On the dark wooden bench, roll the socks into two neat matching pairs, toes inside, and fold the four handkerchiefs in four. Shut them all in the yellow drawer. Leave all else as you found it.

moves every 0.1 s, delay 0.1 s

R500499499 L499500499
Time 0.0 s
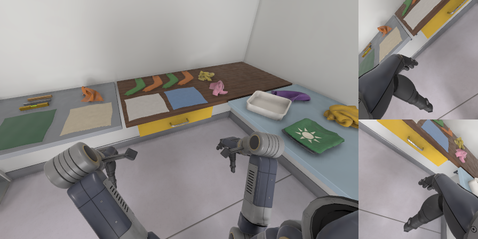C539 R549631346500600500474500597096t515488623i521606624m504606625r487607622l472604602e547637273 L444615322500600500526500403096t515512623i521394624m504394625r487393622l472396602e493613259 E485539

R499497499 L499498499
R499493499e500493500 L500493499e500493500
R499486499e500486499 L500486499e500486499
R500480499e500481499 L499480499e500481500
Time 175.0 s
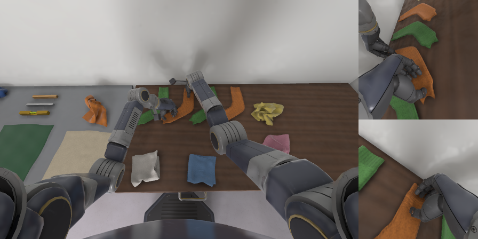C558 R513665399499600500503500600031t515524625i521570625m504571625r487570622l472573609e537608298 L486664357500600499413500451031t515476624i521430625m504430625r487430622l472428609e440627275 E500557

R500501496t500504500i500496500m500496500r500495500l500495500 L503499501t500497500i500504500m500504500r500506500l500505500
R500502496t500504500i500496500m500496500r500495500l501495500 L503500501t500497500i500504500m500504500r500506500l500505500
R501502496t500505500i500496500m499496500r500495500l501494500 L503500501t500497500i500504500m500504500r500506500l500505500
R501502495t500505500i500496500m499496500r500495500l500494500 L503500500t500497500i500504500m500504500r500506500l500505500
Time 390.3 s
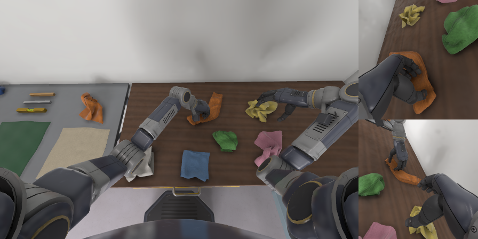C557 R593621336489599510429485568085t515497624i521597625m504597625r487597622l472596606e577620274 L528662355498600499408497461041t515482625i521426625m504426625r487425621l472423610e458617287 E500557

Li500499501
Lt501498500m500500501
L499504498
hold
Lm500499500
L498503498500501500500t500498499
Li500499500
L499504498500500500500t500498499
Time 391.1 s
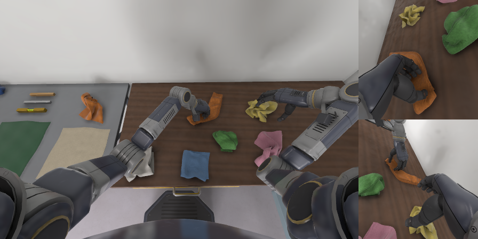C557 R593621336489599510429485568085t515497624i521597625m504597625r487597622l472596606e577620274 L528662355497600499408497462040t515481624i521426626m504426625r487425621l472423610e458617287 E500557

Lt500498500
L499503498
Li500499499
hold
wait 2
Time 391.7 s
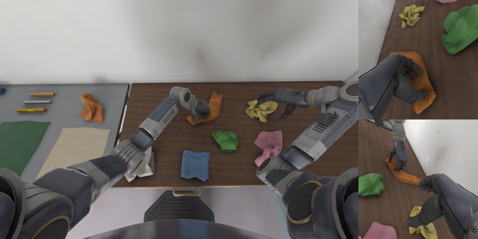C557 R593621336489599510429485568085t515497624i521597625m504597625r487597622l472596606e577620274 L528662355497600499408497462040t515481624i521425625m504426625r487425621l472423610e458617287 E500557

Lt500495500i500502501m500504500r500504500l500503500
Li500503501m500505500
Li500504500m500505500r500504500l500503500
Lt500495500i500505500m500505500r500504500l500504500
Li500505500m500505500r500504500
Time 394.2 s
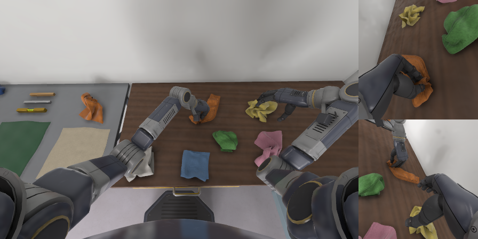C557 R593621336489599510429485568085t515497624i521597625m504597625r487597622l472596606e577620274 L528662355497600499408497462002t514466624i520449625m506450626r487453622l472451609e458617287 E500557

Lt506459479m500514493
Li498524488
L498504498t506458478
hold
hold
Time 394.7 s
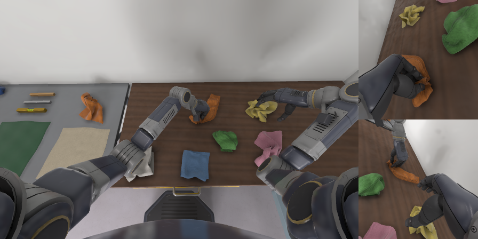C557 R593621336489599510429485568085t515497624i521597625m504597625r487597622l472596606e577620274 L528662355498600499408498462001t514466624i521449626m503451626r487453621l472451609e458617287 E500557

hold
L499505498
hold
Li497524488
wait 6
L498504498
hold
hold
L499503498500500499500
L499501499501500497500
L499499499501500496500
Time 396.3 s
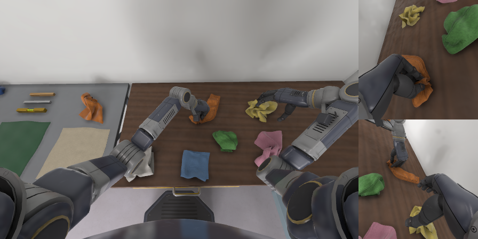C557 R593621336489599510429485568085t515497624i521597625m504597625r487597622l472596606e577620274 L528662355499600500408499462001t514466624i521450626m503451626r487453621l472451609e457618287 E500557

L499498499502500496500
L499497499502500496500
L499496499502500495500t506458478
L499495499502500495500
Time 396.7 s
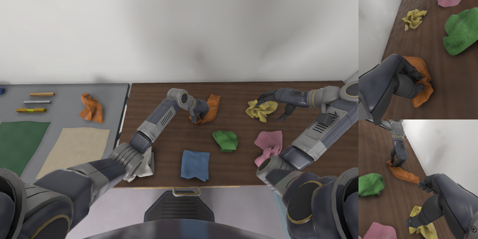C558 R593621336489599510429485568085t515497624i521597625m504597625r487597622l472596606e577620274 L529661355505600502408505462001t514466624i521449626m503451626r487453621l472451609e456619284 E500557

L499494499502500495500
L499494499502500495500
L499494499502500494500
L499495499502500493500
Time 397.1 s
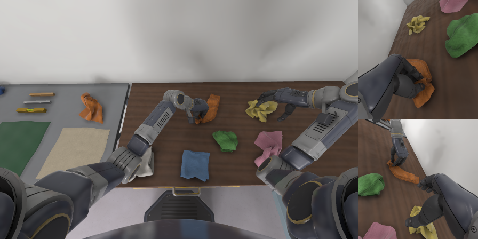C558 R593621336489599510429485568085t515497624i521597625m504597625r487597622l472596606e577620274 L529659355512599505409513462001t514465624i521449626m503451627r487453621l472451609e454621281 E500557

L499495499503500493500
L499495499503500493500
L498496498503500493500
L498496499504500492500i497525487
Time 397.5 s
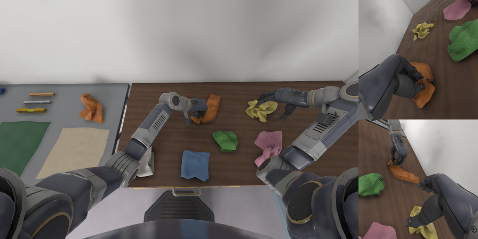C558 R593621336489599510429485568085t515497624i521597625m504597625r487597622l472596606e577620274 L529657355523597509411525463000t514465624i521449626m503451627r487453621l472451609e453623278 E500557

L497497499504500492500
L497497499504500491500
L497497498504500491500
L497497498504500491500
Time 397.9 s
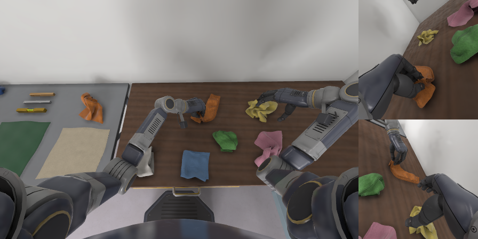C558 R593621336489599510429485568085t515497624i521597625m504597625r487597622l472596606e577620274 L529655355535592515415538465000t514464624i521448626m503450627r487453621l472451609e451625273 E500557

L496498498504500490500
L496499498504501489500
L496499498504500489500
L495499498504500490500
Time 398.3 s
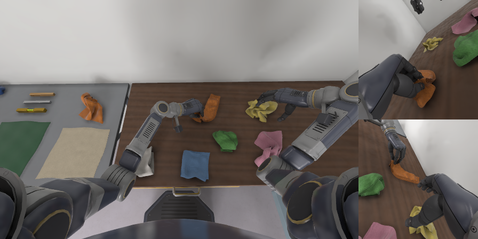C558 R593621336489599510429485568085t515497624i521597625m504597625r487597622l472596606e577620274 L528654355549585520421553468000t514464624i521448626m503450627r487453621l472451609e450627268 E500557

L495499497504500490500
L495499497505500489500
L495500497505500489500
L494500498504500491500
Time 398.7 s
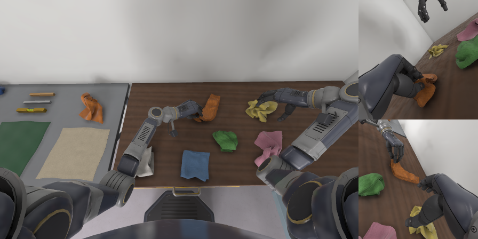C558 R593621336489599510429485568085t515497624i521597625m504597625r487597622l472596606e577620274 L527654354562575525431567471000t514463624i522447626m503450627r487453621l472451609e450628265 E500557

L493501498503500493500
L491502497502500495500
L489502497502500496500
L488502496502501496500
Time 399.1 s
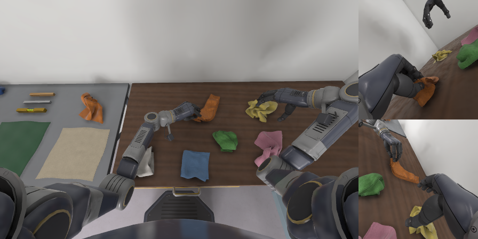C558 R593621336489599510429485568085t515497624i521597625m504597625r487597622l472596606e577620274 L524654354568567529438574474000t515463624i522447626m503450627r487453621l472451609e450629263 E500557

L488503496501500496500
L487503496501500497500
L488504496501500497500
L489503497501500497500
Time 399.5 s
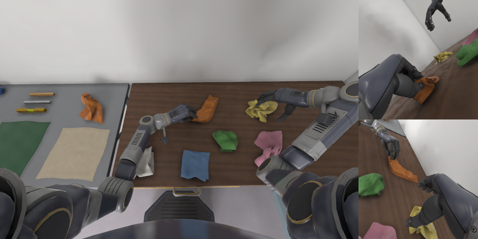C558 R593621336489599510429485568085t515497624i521597625m504597625r487597622l472596606e577620274 L519656353572563530442578476000t515463624i522447626m503450627r487453621l472451609e449629261 E500557

L490503497
L491502497
L492502498
L493501498500500501500
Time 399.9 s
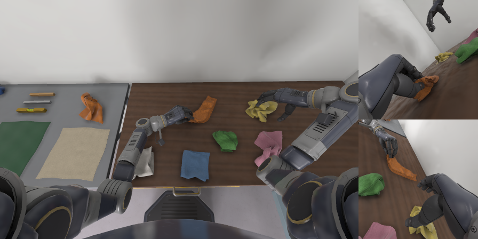C558 R593621336489599510429485568085t515497624i521597625m504597625r487597622l472596606e577620274 L515657352573561530444579476000t515463624i522447626m503450627r487453621l472451609e448630260 E500557

L493501498
L494501498500500501500
L494501498499500501500
L494501498
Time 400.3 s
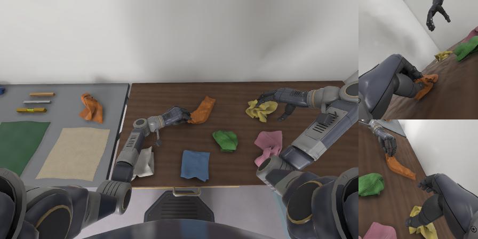C557 R593621336489599510429485568085t515497624i521597625m504597625r487597622l472596606e577620274 L512658351572562530442578476000t515463624i522447626m503450627r487453621l472451609e448630260 E500557

L495501498
L495501498500500501500
L495501498
L495501498
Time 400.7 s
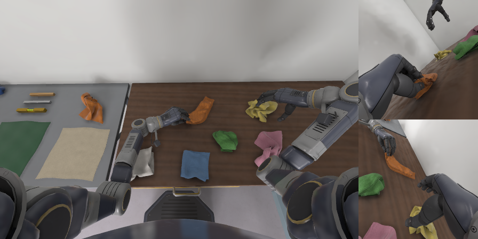C557 R593621336489599510429485568085t515497624i521597625m504597625r487597622l472596606e577620274 L510659351571564530441577476000t515463624i522447626m503450627r487453621l472451609e448630259 E500557

L496501499
L497500499
hold
hold
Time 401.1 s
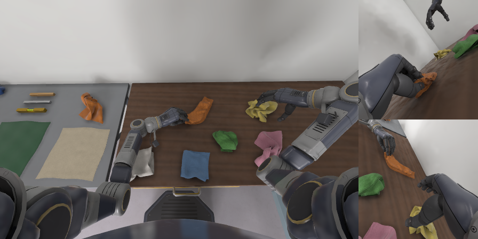C557 R593621336489599510429485568085t515497624i521597625m504597625r487597622l472596606e577620274 L509659351571564530441577476000t515463624i522447626m503450627r487453621l472451609e448630259 E500557

hold
Lt505464482i497524489m502513492r500499500l500499501
L499499499500500501500t503481492i499510495m501501496r500492501l499492501
Lt501501499i499492500m500491497r500488500l500486501
L499498499500500501500t500509500i499490499m498487498r500485500l501485500
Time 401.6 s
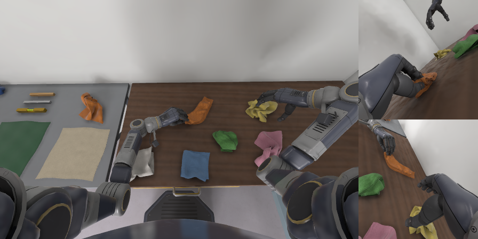C557 R593621336489599510429485568085t515497624i521597625m504597625r487597622l472596606e577620274 L509659351571564529441577475001t515462623i522445627m505446627r487448622l471446610e448630259 E500557

Lt500512501i499487499m500488499
L498498499499500501500t500510502i499492499m500493500r500493500l501495499
L498498498t500503501i500498500m500499500
L499498498500500501500
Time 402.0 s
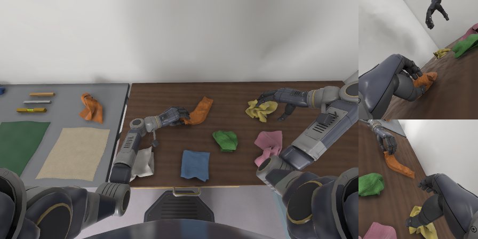C557 R593621336489599510429485568085t515497624i521597625m504597625r487597622l472596606e577620274 L508658351570566529440576475025t515473625i521433625m504433625r487435622l473433609e447630258 E500557

hold
L499499499
L499499499
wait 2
L497499498499500501500t500507500i500493500m500492500r500492500l500492500
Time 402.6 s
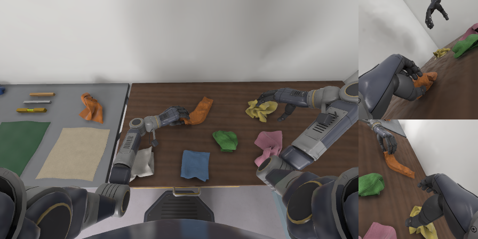C557 R593621336489599510429485568085t515497624i521597625m504597625r487597622l472596606e577620274 L508658350569566529439575475023t515472625i521434626m504435625r487434622l473433609e447630258 E500557

L495499498t500509500i500492500m500491500r500491500l500491500
L495498497499500502500
L494498497l500497500
L494498497499500502500
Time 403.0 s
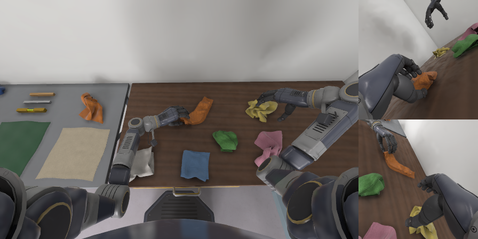C557 R593621336489599510429485568085t515497624i521597625m504597625r487597622l472596606e577620274 L507658350568568528437573474039t515480625i521427626m504426625r487426622l473424609e447630257 E500557

L494498497499501503500
L494496497499501503500
L494496497498500504500
L495494497498500506500
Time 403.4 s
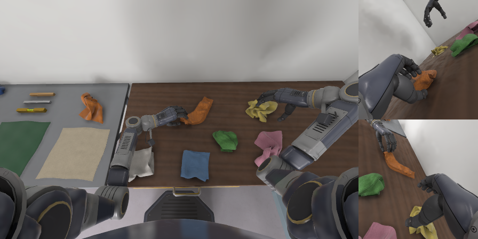C557 R593621336489599510429485568085t515497624i521597625m504597625r487597622l472596606e577620274 L504657349565572526434570473040t515481625i521426626m504426625r487425622l473423609e447630256 E500557

L496491498497500508500
L497486498495500510500
L499482499495500512500
L501482500495500513500
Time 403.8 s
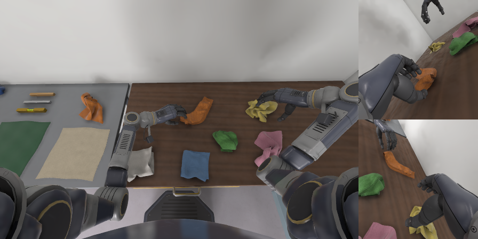C557 R593621336489599510429485568085t515497624i521597625m504597625r487597622l472596606e577620274 L502653348554581522425559469040t515481625i521426626m504426625r487425622l473423609e446630256 E500557

L502484500494500514500
L505486501494500514500
L507488503494500514500
L509489503494500513500
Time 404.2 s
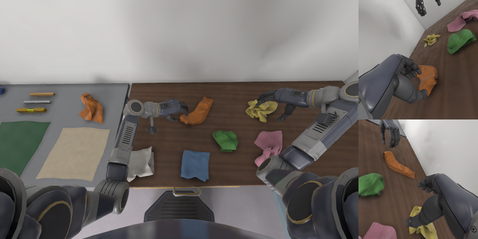C557 R593621336489599510429485568085t515497624i521597625m504597625r487597622l472596606e577620274 L503647348536592514415539465040t515481625i521426626m504426625r487425622l473423609e446629264 E500557

L510490503495500512500
L510492504496500511500
L511493504496500511500
L511494504496500509500
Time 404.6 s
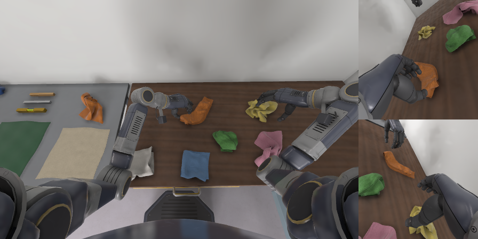C558 R593621336489599510429485568085t515497624i521597625m504597625r487597622l472596606e577620274 L507643350518598507409519463040t515481625i521426626m504426625r487425622l473423609e448625274 E500557

L511495503496500508500
L509496503497500507500
L508497503498500506500
L507497502498500505500
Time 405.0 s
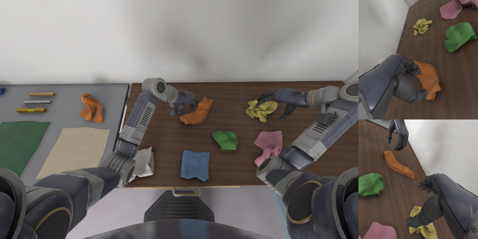C558 R593621336489599510429485568085t515497624i521597625m504597625r487597622l472596606e577620274 L511642352506600502408506462040t515481625i521426626m504426625r487425622l473423609e451621282 E500557

L507497502499500505500
L504498501499500503500
hold
hold
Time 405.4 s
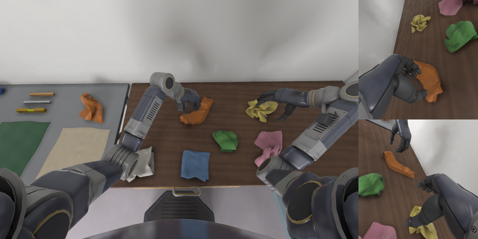C558 R593621336489599510429485568085t515497624i521597625m504597625r487597622l472596606e577620274 L514641353500600499408499462040t515481625i521426626m504426625r487425622l473423609e453619285 E500557

L496502500t500503500i500497500m500497500r501497500l500497500
L495505500t500510500i500489500m500490500r501490500l500491500
L494507500
L494507501501501499500r500494500l500494500
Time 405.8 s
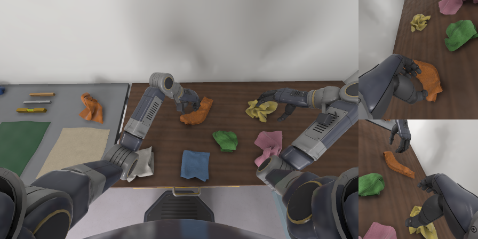C558 R593621336489599510429485568085t515497624i521597625m504597625r487597622l472596606e577620274 L513643353500600499408500462052t515487625i521419626m504419625r488419622l472417609e452620284 E500557

L493507501
L493508501
L492509501
L492510501
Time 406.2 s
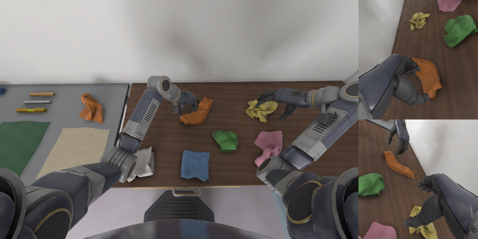C558 R593621336489599510429485568085t515497624i521597625m504597625r487597622l472596606e577620274 L510646354501600500407501463060t515491625i521415626m504416625r488415622l472413609e451621282 E500557

L493511501500501499500
L494512501501501499500
L496512500
L497513499
